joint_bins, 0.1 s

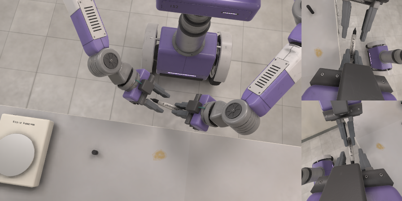R joints 44 53 48 93 -9 38 -83, 541 -119 125, 21 74 -64, 96 -27 0, 42. L joints 5 68 32 60 -11 63 -89, 554 -62 110, -18 -61 -77, -96 28 0, 15. Torso joints 205. Camera 732 -129 850, -26 -3 -97, -14 99 0

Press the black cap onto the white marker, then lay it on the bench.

130 127 127 124 130 126 131 113 128 128 128 128 128 128 128 0 128
